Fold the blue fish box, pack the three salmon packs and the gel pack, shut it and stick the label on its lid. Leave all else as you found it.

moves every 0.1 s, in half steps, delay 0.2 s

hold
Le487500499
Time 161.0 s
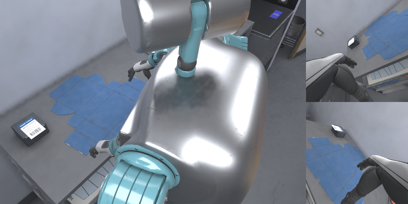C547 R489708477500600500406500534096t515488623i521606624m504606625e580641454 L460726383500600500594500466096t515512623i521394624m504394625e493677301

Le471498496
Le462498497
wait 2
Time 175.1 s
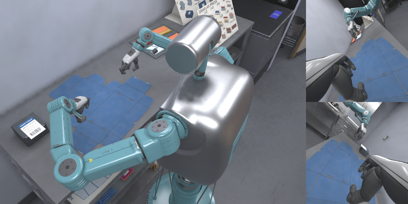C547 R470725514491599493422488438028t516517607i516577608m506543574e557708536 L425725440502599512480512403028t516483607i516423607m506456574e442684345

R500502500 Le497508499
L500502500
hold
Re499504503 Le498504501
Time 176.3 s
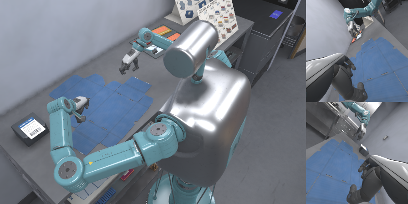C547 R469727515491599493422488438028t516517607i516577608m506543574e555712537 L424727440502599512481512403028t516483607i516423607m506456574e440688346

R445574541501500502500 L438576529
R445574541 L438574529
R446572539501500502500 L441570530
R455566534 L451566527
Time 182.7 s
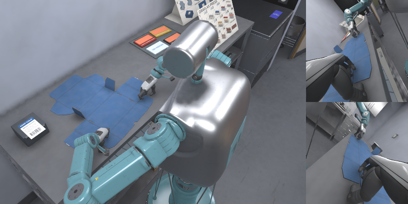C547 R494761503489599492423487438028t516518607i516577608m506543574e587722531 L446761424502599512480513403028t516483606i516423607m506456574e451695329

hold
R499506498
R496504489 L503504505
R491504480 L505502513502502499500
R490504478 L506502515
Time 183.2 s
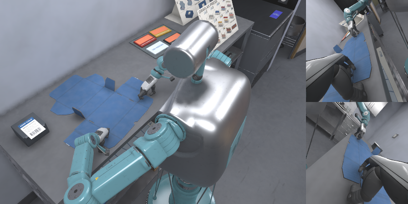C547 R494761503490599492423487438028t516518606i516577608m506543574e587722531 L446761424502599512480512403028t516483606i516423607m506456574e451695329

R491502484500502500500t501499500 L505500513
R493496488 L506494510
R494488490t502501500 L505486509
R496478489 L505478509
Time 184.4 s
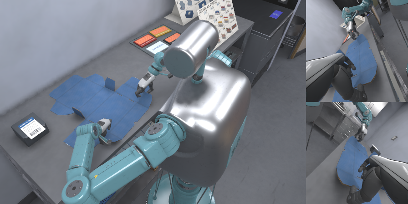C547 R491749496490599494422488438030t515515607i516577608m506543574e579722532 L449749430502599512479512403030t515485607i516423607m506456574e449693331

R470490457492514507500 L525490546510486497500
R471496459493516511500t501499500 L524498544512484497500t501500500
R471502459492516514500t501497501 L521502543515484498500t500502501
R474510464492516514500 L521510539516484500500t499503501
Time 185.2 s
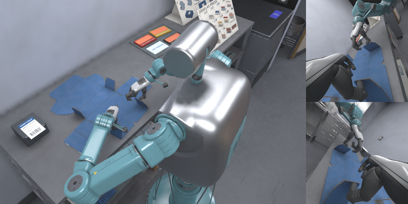C547 R480744481477597488414474456026t518519606i516577608m506543574e573732523 L458744446500597525498525403026t518480606i516423607m506456574e448702339

R491528489496514514500 L507526512514486501500t499502500e527542498
R491524489498510508500 L506522515t499501500e521534504
R491520489499504503500 L504522511503496501500e512524509
R494516490 L505516509
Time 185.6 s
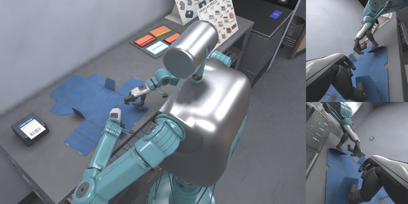C547 R477750477463592487413461469029t517516607i516577608m506543574e580739514 L460750450496592538510538408029t516483607i516423607m506456574e454712338

R498504497t500500499 L502506503
R507464512501494497500t500501499 L493466488496506500500
R519428528502488492500 L483428471491512501500
R532422546505482488500 L473422453486518499500t500499500
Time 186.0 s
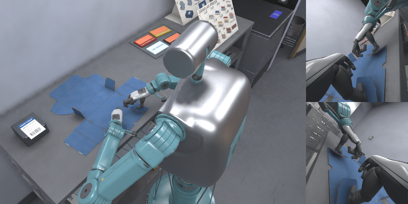C547 R475753475461591487413459471030t516515607i516577608m506543574e580740511 L461753453495591540513541409029t516484607i516423607m506456574e455716340

R539438558507478484500 L468438449483522498500
R540466576509476483500e516428572 L465458484483524498500
R537492590507476484500e528434555 L466478525481526499500
R525510599506476487500e524446541 L472494551480528502500
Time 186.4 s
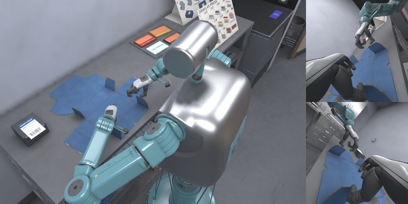C547 R481739484470594486415467460028t516517607i516577608m506543574e578729526 L456739444499595532502532405029t516483607i516423607m506456574e448697334

R513518601506476490500e509462527 L480510556480528502500
R499526598505478493500 L489534560479524503500
R489534597505478493500 L495556563478522506500
R482538596506478494500 L497568567481522507500
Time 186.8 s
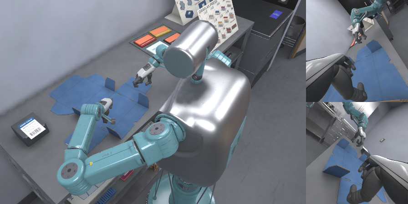C547 R487739502481597487420477445028t516517607i516577608m506543574e582717535 L450737450503598520484520403028t516483607i516423607m506456574e441693348

R480540593506478494500 L499570561482520506500
R475548580506484494500 L501570541487514505500
R470552564507490496500 L500566523493508504500
R476550542505494497500 L500556507
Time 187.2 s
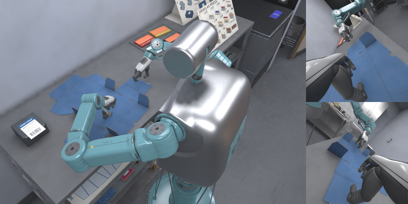C547 R485746523487598488429482432028t516517607i516577608m506543574e573716537 L449749463501600504467504406028t516483607i516423607m506456574e438698370

R485544522503496498500 L498542501500500500500
R494538510 L500530500e504508502
R498528504 L502534499
R497518502 L502536499
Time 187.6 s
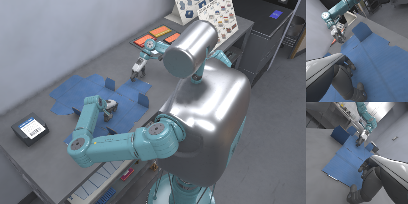C547 R480757535491599489434486426028t516517607i516577608m506543574e563717535 L449762468500600499462499407028t516483607i516424607m506456574e440703376

hold
Li499499502
hold
Lt500501500
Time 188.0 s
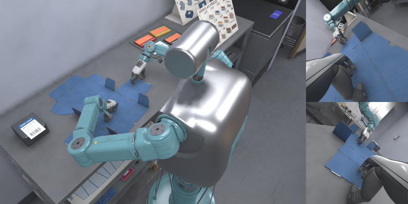C547 R480761535491599490434487426028t516517607i516577608m506543574e562718534 L449762468499600500463499407028t516483606i516423606m506456574e440702377

R493506500
R491506496
R489506493 Li499498503
R490504492
R493492495
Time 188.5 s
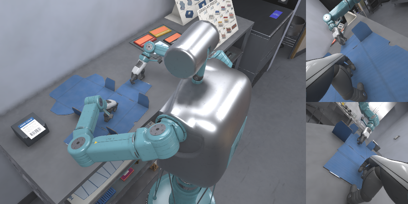C547 R479761534491599491434487426028t516517606i516577608m506543574e562718534 L449762468499600499463499407028t516483606i516424606m506456574e440702377

R491478493t501501500 L501536497i499497503
R489462490
R486456485 Li499496503
R482456478
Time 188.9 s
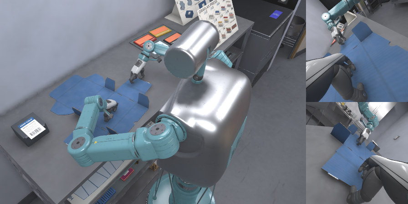C547 R479759534491599491434488426030t516515607i516577608m506543574e562717535 L449762468499600500462499407028t516484607i516425607m506456574e440702377

R477456469t501503498 Lt500499500
R472462461t501504498 Li498495503
R472472461
R492488491497500502500
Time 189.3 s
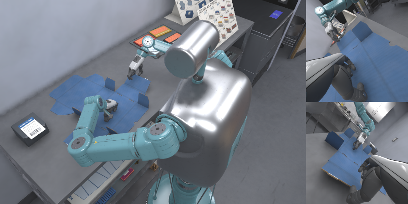C547 R476748530491599491434488426030t516515607i516577608m506543574e561715536 L449762468499600500462499407028t516484607i516424607m506456574e440702377

R513508527493500504500t501503499
R529536553490502506500t500501500 Li498495504
R532562558489502509500t499499500
R520572537t499498501
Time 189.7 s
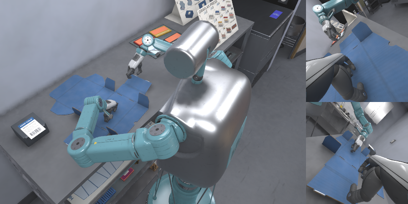C547 R476746530489599489435484426026t517519606i516577608m506543574e560715536 L449762468499600500462500407028t516483606i516423607m506456574e440702376

R503566512498500501500
R481540479502500496500
R466510455506500494500 Lt501501501
R467472456508500493500 Li498493504
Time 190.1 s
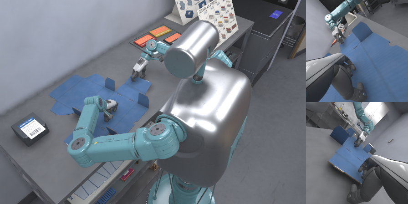C547 R480759535486598485435479427028t516517607i516577608m506543574e564718534 L449762468499600501462500407027t516482606i516425607m506456574e440702376

R475442466506500494500 Li498492504
R475426466504500495500 Lt501502501
R469420458504500495500
R461424446e462476506 Li498491504
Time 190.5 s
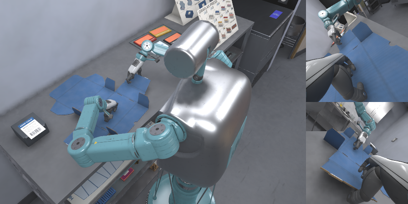C547 R474751526490599490434485426028t516517607i516577608m506543574e560718534 L449762468499600501462500407027t516482606i516425607m506456574e440702376

R454432437500504500500
R450446430497510502500 Li497490504
R445460426495516503500t499500499 Lt500503501
R442478425495520503500
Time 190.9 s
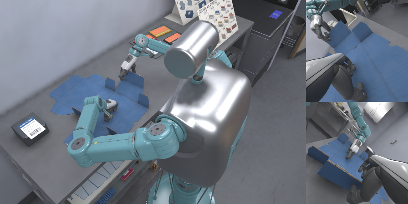C547 R466735514491599491432487428028t516517607i516577608m506543574e552713535 L449762468499600500462500407027t516482606i516425607m506456574e440702376

R442492425494524506500t500501499 Li497489504
R444514428492526510500t501502499 Lt501503501
R446530436488528512500 Li497488505
R456536449488526512500t502502499m500498500
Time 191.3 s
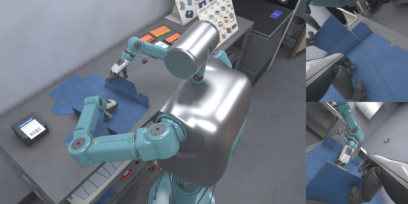C547 R455729497486599490422483439030t515516607i516577608m506545574e543714530 L449762468499600501462500407027t516482606i516425607m506456574e440702376

R464526463491520512500 L500536496t501504501
R483486487495508507500t502504498m500497499 Li497487504
R502448511498496501500t503506497 L500534496
R518436534501486495500t503505497 L500520496i497487504
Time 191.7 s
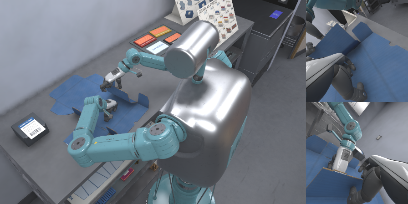C547 R447734486477597488416474453033t514513609i516577608m506545576e541721523 L449761468499600501462500407027t516483606i516424607m506456574e440702376

R527440547506480490500t501501499m500500499 L500502496497500502500t501504501
R528446544507478489500t500499500m500501500 L499474498
R524458525507478489500t499498501 L495450496500498500500t500500499
R516494488507478489500t499498501 L475440477503498498500t499498499i500504498
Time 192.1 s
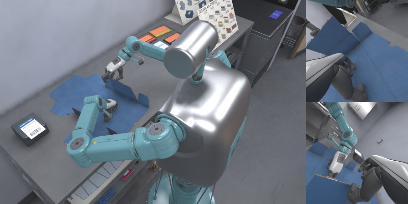C547 R451721493483598488420479443025t517519606i516577608m506542574e539714528 L449760468499600500462499408034t517486607i515416610m506456574e440702376

R510534450509480488500 L454450453507500496500t499497499i502510497
R505566441510484489500 L437468437509500495500i502510497
R504582451509488492500 L432484431510500494500i501506498e503490433
R504592467506492494500 L431492429509500495500
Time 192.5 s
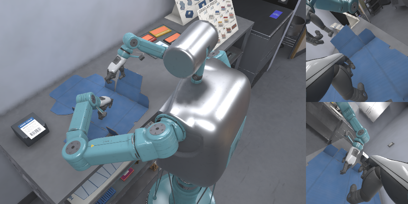C547 R455720491491599492428488432028t516517607i516577608m506543574e535709529 L444750463500600502462502407032t516484607i515417610m506456574e438697370

R505598476506496494500 L432496428507500496500
R503600482506498494500 L436504426505500497500
R502596483506498494500 L438510425
R502586487504498495500 L437512424
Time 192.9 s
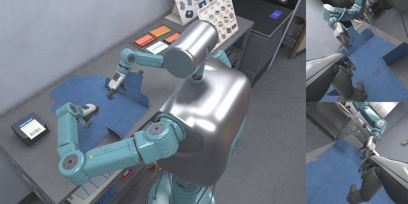C547 R456739483497600497432496427028t516517607i516577608m506543574e535716524 L429747448503600509463510408029t516483607i516423608m506456574e440696356

R501574495 L439514424502500499500
R501558497 L446520432e507498480
R502544499 L454526441e503498489
R500532500 L466532455
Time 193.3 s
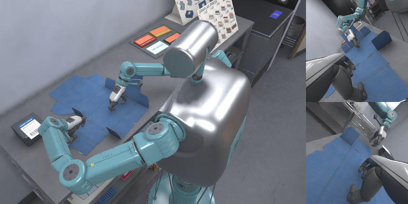C547 R456760480500600500433500426028t516517607i516577608m506543574e537722520 L414750430505599512463513408029t516483607i516423608m506456574e442697348

R503534501 L480534470
R502534499t499499500 L487522487
L492510498
hold
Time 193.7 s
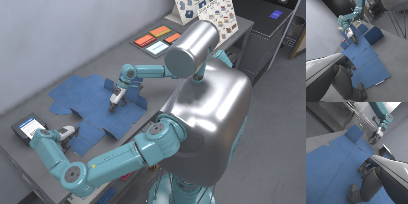C547 R456762480499600500433500426027t516518606i516577607m506543574e538723519 L409756421505599512463512408029t516483607i516423608m506456574e443697346

hold
Rt499498501
Ri499501502
hold
Rt499498501 L495502503
hold
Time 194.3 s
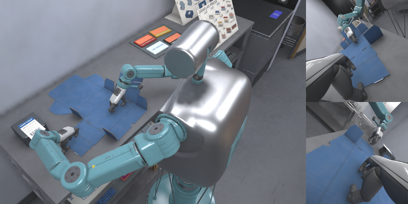C547 R456762480499600501433500426028t516517606i516576607m506543574e538723519 L408756421504599511463512408029t516483607i516423608m506456574e443698346

R503536501
Ri499502502
Ri499503502
L489508502500502500500
L476518503500506500500
L473524505499506498500
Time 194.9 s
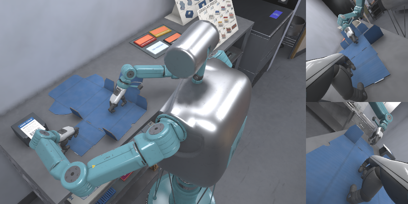C547 R456762480499600501433500426028t516517606i516576607m506543574e538723519 L408756421504599511463512408029t516483607i516423608m506456574e443698346

Ri499504503 L481528504
L492522502
hold
L499506503
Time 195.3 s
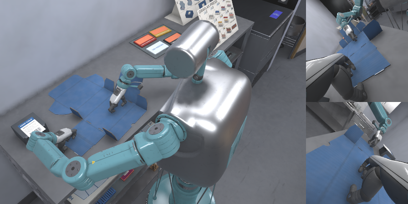C547 R456762480499600501433500426028t516517606i516576607m506543574e538723519 L404761421505599511460512409029t516483607i516423608m506456574e442700353

Ri499505503 L502506508
L505506513
Rt498498501 L505504513
L503498510
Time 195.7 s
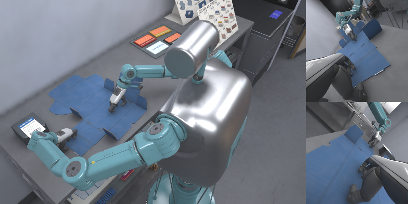C547 R456761480499600501433500426028t516517607i516576607m506543574e538723519 L405761422505599511460512409029t516483606i516423608m506456574e442701353

Ri499506503 L503484510
L504470514t501499500
L507460517
Ri499507503 L511456523t502497499
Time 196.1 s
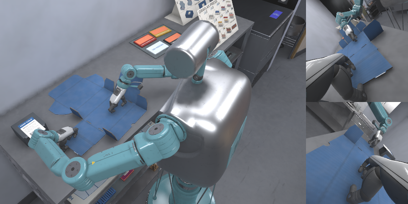C547 R456761480499600501433500426028t516517607i516576607m506543574e538723519 L406760423505599510460511409030t515485607i516423608m506456574e442700352

L516454532t502496498
L522458538
Ri499508503 L526466545t502495498e493484504
L517480529503502498500t502496498
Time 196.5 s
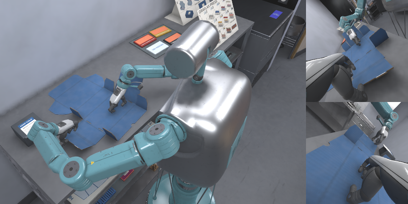C547 R456761480499600501433500426028t516517607i516576607m506543574e538723519 L408749427504599510460511409031t516485608i516423608m506456574e441697351

L494498494507502496500
L471522462510500494500
L457550446512498493500t499501500
L465570456509500495500t499502501
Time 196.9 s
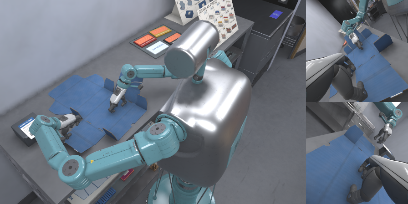C547 R456761480499600500433499426028t516517607i516577607m506543574e538724519 L409745428505599513459515410026t517481606i516423608m506456574e440695350

L482572481
L502554511t499502501
Ri499508503 L522528538494500501500
L529492550490500503500e497488502
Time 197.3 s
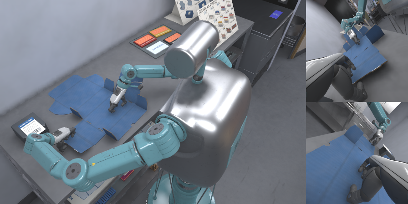C547 R456761480499600500433499426028t516517607i516577607m506543574e538724519 L405758421508598519460521411028t516482606i516423608m506456574e442701351

L523456542491500505500e491470496
R501536502 L519432536493498504500e489464493
L524422541494500501500e488464500
L530422552496500500500
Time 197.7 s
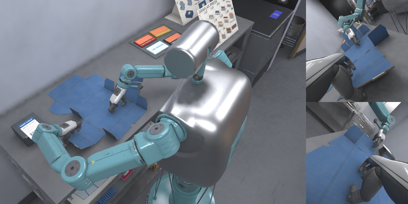C547 R456761480499600500433499426028t516517607i516577607m506543574e538724519 L410753430505599513459514410029t516484607i516423608m506456574e441699352

L535428563499498498500t500499499
L540440572502492499500
L544454579503486498500
Ri498508503 L546470582505482497500
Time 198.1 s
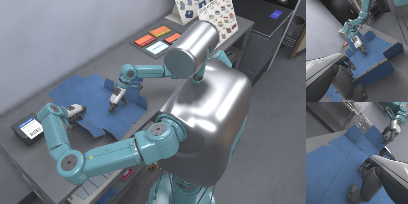C547 R456761480499600500433499426028t516517607i516577607m506543574e538724519 L418737441505599511461512409029t516483607i516423608m506456574e439692354

L545484585507478496500e494492529
Rt499498500 L544506583510476497500
L538524577513474495500t501498499m500502500
L532532567516474495500
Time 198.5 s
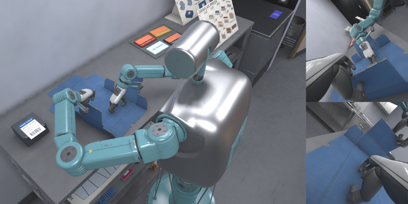C547 R456761480499600501433499426029t516517607i516577607m506543574e538724519 L427729456504599514472515405030t515484607i516423608m506455575e437690360

Ri498507503 L523532556517476497500m500502500
L513506534512486497500m500503499
L498464508505498497500t502495497
L484438484498508497500t503494497
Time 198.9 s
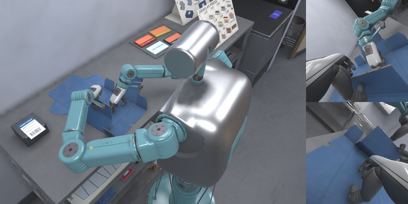C547 R456761480499600500433499426029t516517606i516577607m506543574e538724519 L436735471501597525490525404033t514487609i516423608m506455576e437693365

L470438460490516499500t501498499
L466444455487520501500t500501500m500499500
L473450462487524501500e495464499
L483466475489518502500t499502501
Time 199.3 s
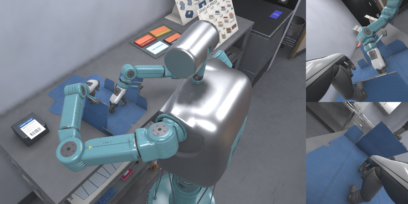C547 R456761480499600500433499426028t516517606i516577607m506543574e538724519 L434724468503597523485523404026t517481606i516423608m506458574e436688364

L489486490494508501500
Rt500498501
hold
hold
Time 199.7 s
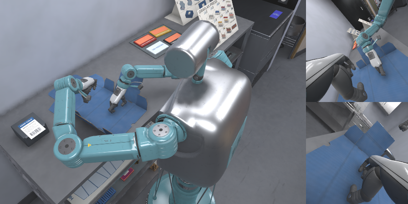C547 R456761480499600500433499426028t516517606i516577607m506543574e538724519 L431716461504599515473516405028t516483607i516423608m506457574e436683364

Ri499506503
hold
L495506503
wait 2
Rt499498501i498506503
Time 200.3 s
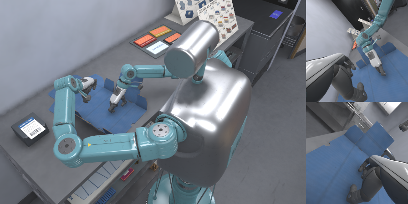C547 R456761480499600500433499426029t516517607i516577607m506543574e538724519 L430716461504599515473515405028t516483607i516423608m506457574e436683364

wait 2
Lt501502503i500497505m500500504
Lt502509512i501488514m499497520
Rt498498501 Lt501519516i502478516m498476542
Lt497525512i503477510m498445545
Lt498519505i505485503m499447530
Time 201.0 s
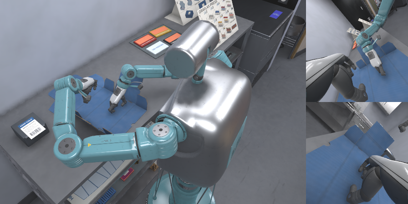C547 R456761480499600500433499426029t516517607i516577607m506543574e538724519 L430716462504599515473515405038t517488614i516414618m506457586e436683364

Lt501511501m500460510
Lt501503500m500481500
Lt500502500
hold
